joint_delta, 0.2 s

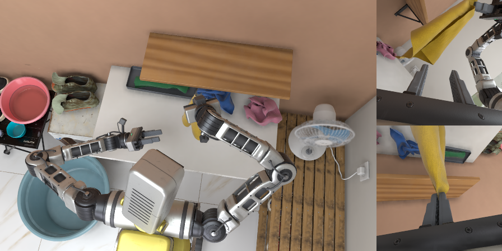R joints 122 40 -73 105 -85 89 -135, 443 -100 1244, 61 28 -74, -43 90 0, 3. L joints 57 64 -87 124 34 30 -111, 367 48 1017, 22 -95 23, -78 -3 63, 42. Torso joints 371. Base. Camera -19 -168 2320, 32 7 -94, 16 -99 -2

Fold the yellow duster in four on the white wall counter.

R509492505481507510492502 L464465521487547505488499 B500500500
